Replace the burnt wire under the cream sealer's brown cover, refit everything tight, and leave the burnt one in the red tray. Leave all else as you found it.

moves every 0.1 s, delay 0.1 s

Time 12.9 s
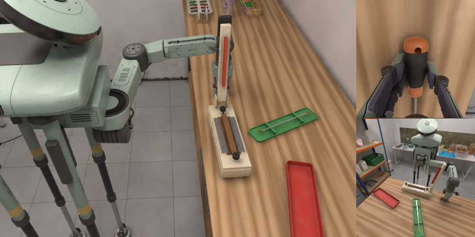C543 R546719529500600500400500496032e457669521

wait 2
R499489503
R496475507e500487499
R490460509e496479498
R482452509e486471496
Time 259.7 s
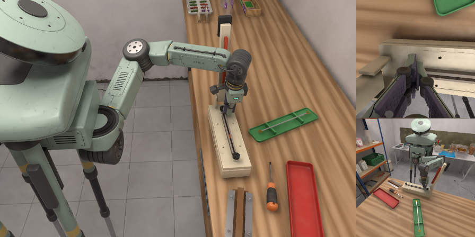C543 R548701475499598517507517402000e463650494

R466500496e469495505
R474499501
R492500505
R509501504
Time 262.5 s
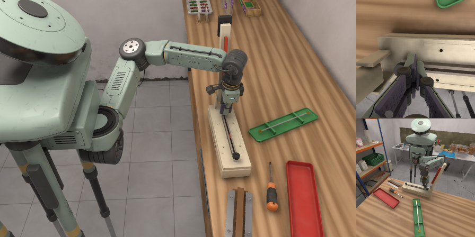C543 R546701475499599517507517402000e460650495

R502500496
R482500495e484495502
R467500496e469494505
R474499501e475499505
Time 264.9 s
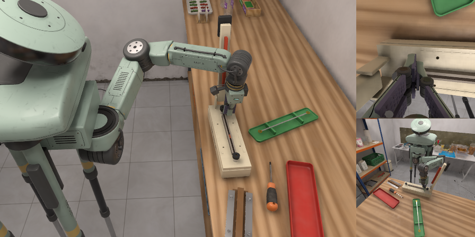C543 R548701474499598518507518402000e464650494

R501490497e501491496
R500480491
R499479474
R497486457
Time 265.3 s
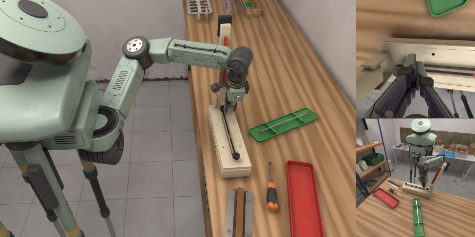C543 R548695471499598518507518402000e464647492

R496493445e517488489
R496498441e520487487
R495500442e523490486
R495500441e525490484
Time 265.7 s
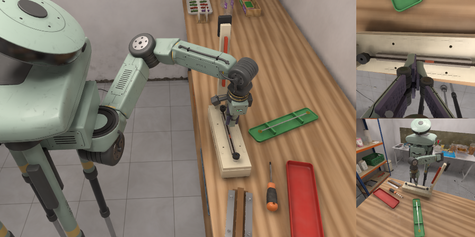C543 R546693444499598518507518402000e474641486

R495500439
R495500441e535505482
R496506448e534511484
R497513456
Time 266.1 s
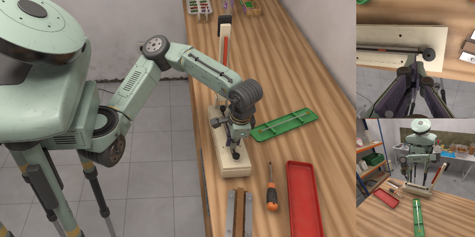C543 R543693419499598518507518402000e488641478

R498519474
R499522491
R500515501
R499504502
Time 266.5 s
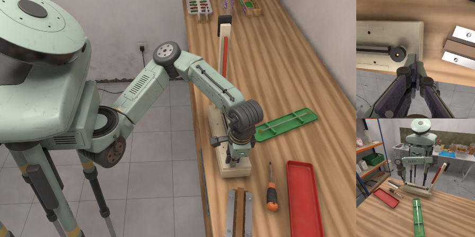C543 R542701412499598518507518402000e493643476

R499500504
R501500506
R510500506
R519500504
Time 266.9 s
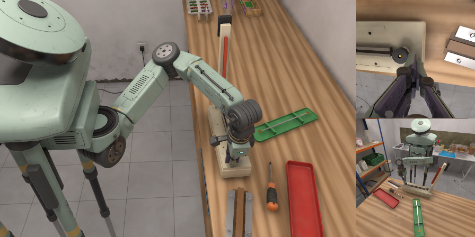C543 R543701413499599517507517402000e492644477

R523500504e509499492
R522500503
R514499500
R503500497
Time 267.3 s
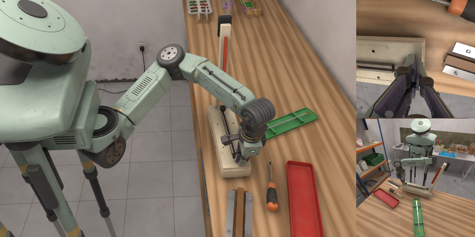C543 R552701414499599517507517402000e495645474

R482500495
R467500496
R475500501
R492500505
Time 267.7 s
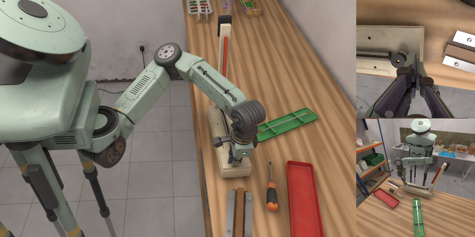C543 R543701413500598518507518402000e493645476

R508500504e501499499
R519500504e507499494
R524500504e510500492
R522500504
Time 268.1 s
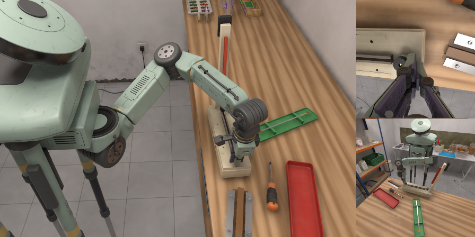C543 R548701414499599517507517402000e494645475

R515500500
R503500497
R482500495
R466500496
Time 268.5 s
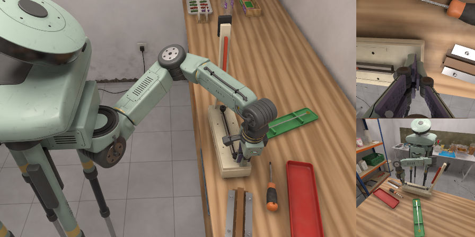C543 R551701413499598517507517402000e496645473

R474500501
R492500505
R509501504e501499498
R519501504e507499494
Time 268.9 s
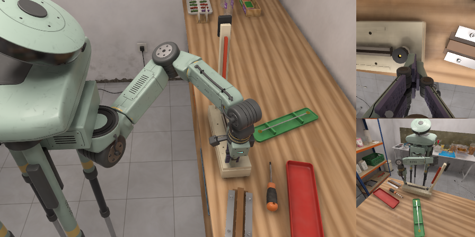C543 R544701413499598517507517402000e492644477

R523500504
R523500504
R514500500
R503500497
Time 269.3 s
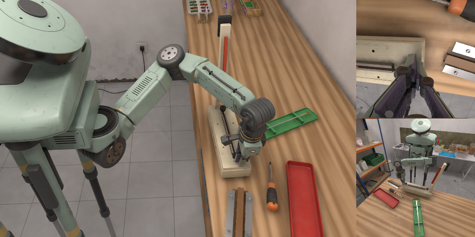C543 R552701414499598517507517402000e495645474

R482500495
R467500496e485494509
R474500501
R492500505
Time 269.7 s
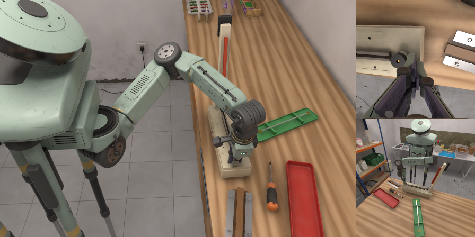C543 R543701413500598518507518402000e493644476

R509500504
R519500503
R524501504
R522501503
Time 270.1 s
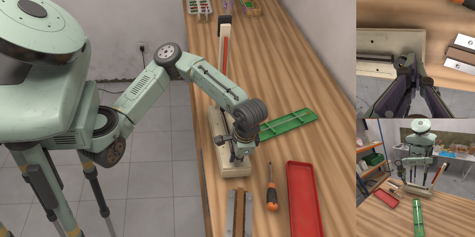C543 R547701414499598517507517402000e493645476

R515500500
R504500497
R482500495e493494503
R466500496e484492509
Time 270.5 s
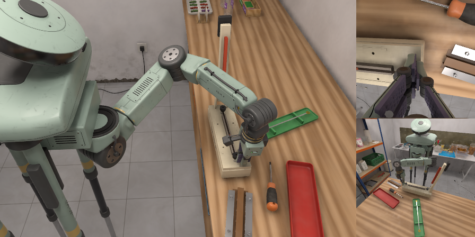C543 R551701413499598517507517402000e497646474

R475500501
R492500505
R508500505
R518500503
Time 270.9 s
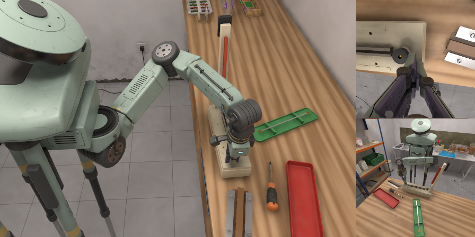C543 R543701413499598517507517402000e491644477

R524500504
R523500503
R515500500
R506500497
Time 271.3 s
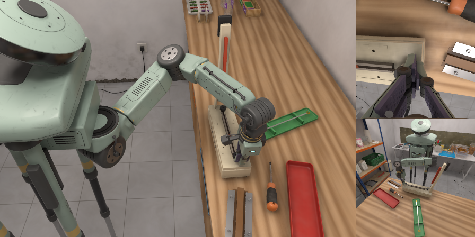C543 R552701414499598517507517402000e496646474

R501500496
hold
hold
hold
R481500498e490495506
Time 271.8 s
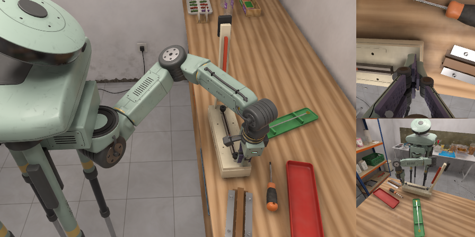C543 R552701413499598518507518402000e497646473

R465500497e483493511
R473500502
R492500505
R509501505
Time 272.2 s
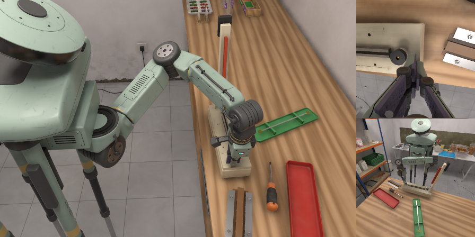C543 R542701413500598518507518402000e492644477

R519500503
R523500504
R522500503
R515500500
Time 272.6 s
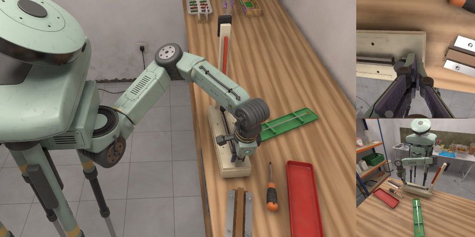C543 R548701414499598517507517402000e494645475

R503500497
R482500495e493494503
R467500496e484492509
R475500501
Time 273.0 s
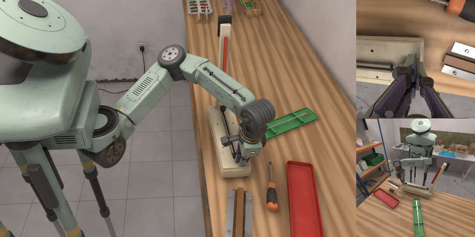C543 R549701413499598518507518402000e495645474

R491500505
R508500504
R519500503
R524500504
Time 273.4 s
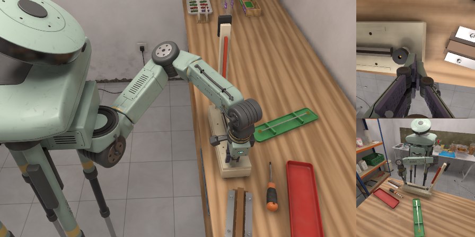C543 R543701413499598517507517402000e492644477

R523501503
R515501500
R504501497
R482500494e493495503
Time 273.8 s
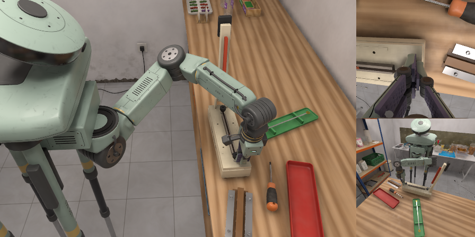C543 R552701414499598517507517402000e497646474

R466499496e484492509
R474499501
R492500505
R509501505
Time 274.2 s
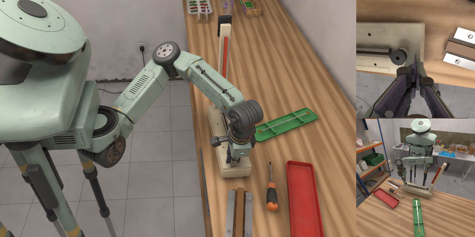C543 R542701413500598518507518402000e491644477

R519500503
R524500504
R522501503
R514501500
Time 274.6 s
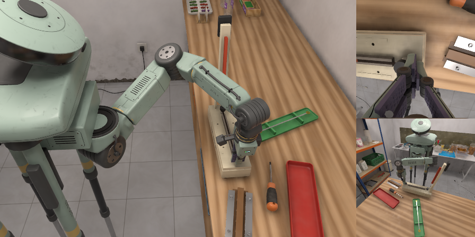C543 R550701414499599517507517402000e496645474

R504501497
R482500495e493494503
R466499495e484493510
R475499501e486496509
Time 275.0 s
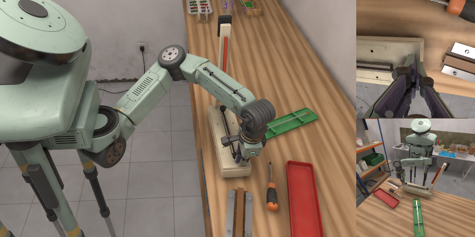C543 R549701413499598518507518402000e495645474

R492500505
R509501505
R519500504
R524500504
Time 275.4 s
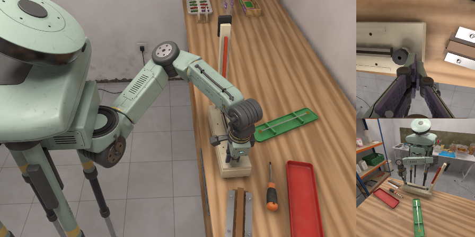C543 R544701413499599517507517402000e492644477

R522501503
R515501499
R504501497
R482500495e493495504
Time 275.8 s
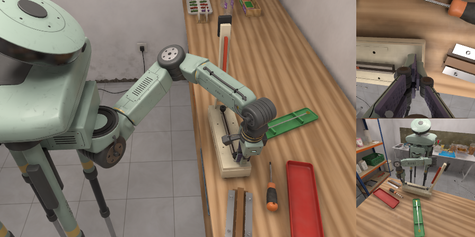C543 R552701414499598517507517402000e497646473

R466499496e484493510
R474499501
R492500505
R509501505
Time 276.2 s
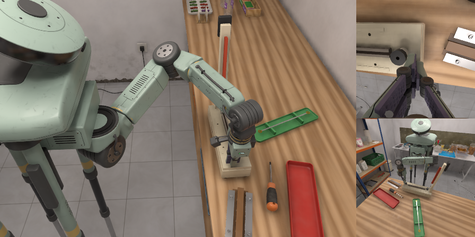C543 R542701413500598518507518402000e492644477

R519500503
R524501504
R522501503
R514500500
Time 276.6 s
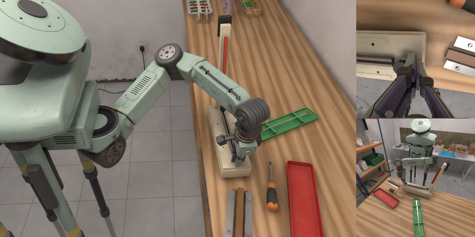C543 R550701414499598517507517402000e496646474

R502500496
R481500495e492493503
R467500496
R475500501
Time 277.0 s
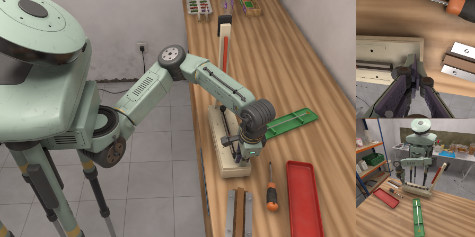C543 R549701413499598518507518402000e495645474

R492500505
R509500505
R519500503
R523500504
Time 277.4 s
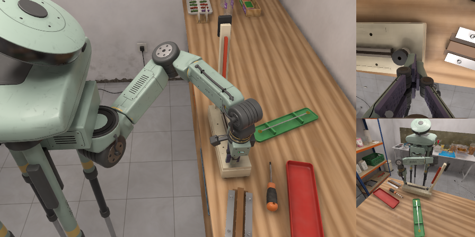C543 R544701413499599517507517402000e492644477

R521500503
R514500500
R502500496e503496495
R482500495e493494503
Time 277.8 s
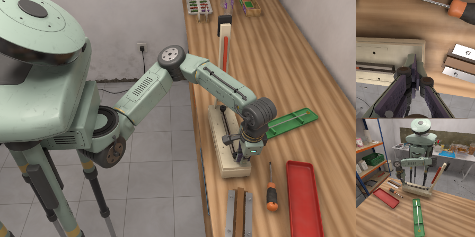C543 R552701414499598517507517402000e496646474

R467500496e485495510
R475500501
R491500505
R508500505
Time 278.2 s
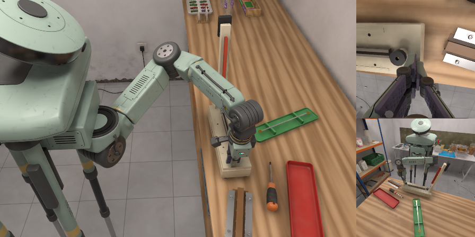C543 R543701413500598518507518402000e492644477

R519500503
R523501504
R522501503
R514500500
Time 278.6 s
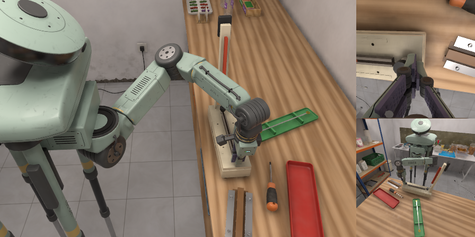C543 R549701414499599517507517402000e495645475

R506500497
R501500496
Re500496498
hold
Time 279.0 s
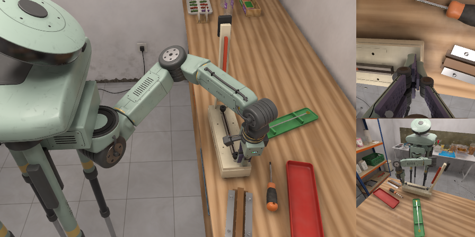C543 R552701413499598517507518402000e497646473

hold
R500491498
R499482498499500500534
R493479507494500500500
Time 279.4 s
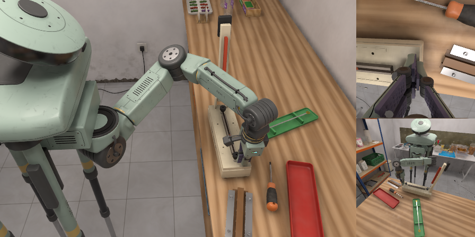C543 R552699413499598517507518402000e497644473

R487481516489500499500
R487488519488500499500
R490494514491500499500
R495498507495500500500
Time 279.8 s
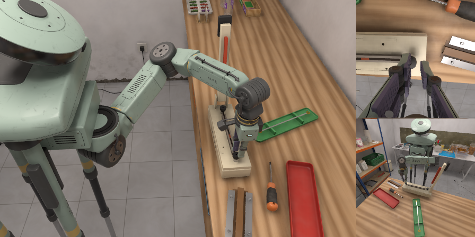C543 R548692418500600505507504400020e488647481

Re496499502
hold
hold
R500510501
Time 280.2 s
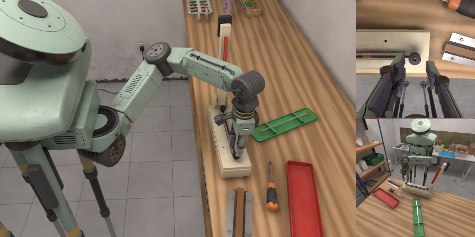C543 R547691420500600500507500400034e485648483

R500518501
R500520501
R500516500
R500509500
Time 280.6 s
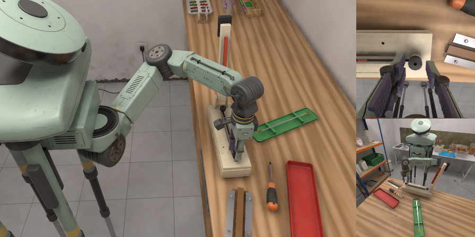C543 R547697420500600500507500400034e485651484

hold
hold
R500500500500500500481
hold
hold
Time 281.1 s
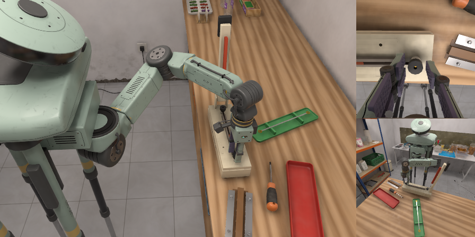C543 R547699420500600500507500400031e485652485

hold
hold
hold
hold
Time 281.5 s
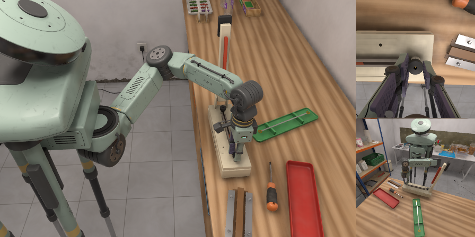C543 R547700420500600500507500400023e485652485

R500500500500500500490
R500499500
R500498500
R500498500
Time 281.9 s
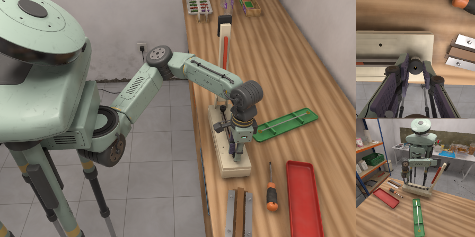C543 R547699420500600500507500400022e485652485

R500498500
R500498500
hold
hold
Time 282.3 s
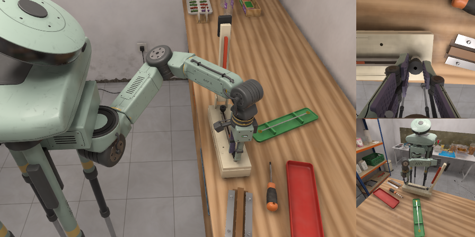C543 R547698420500600500507500400022e485652485

hold
R500491500
R502481501e499488496
R514476507
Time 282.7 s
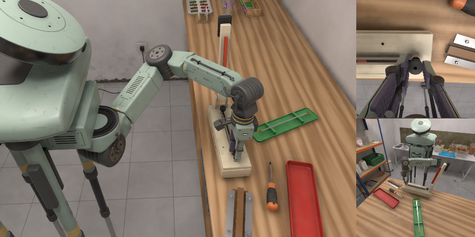C543 R547696420500600500507500400022e485651484

R528476514
R542488521
R550502525e522504486
R551514526e523508486
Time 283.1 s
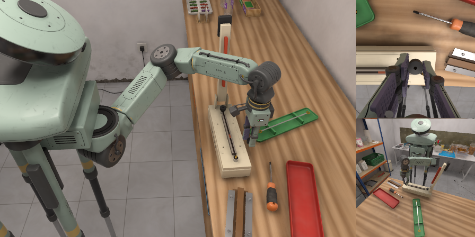C543 R561688427499600499507500400022e490648480

R552519526e525512485
R552522526e527514482
R551525525e526514480
R540534520
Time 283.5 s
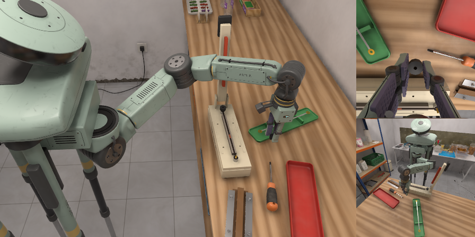C543 R583697438499600499507499400022e501653473

R528541514
R515541508
R505533503
R500523501e499508504
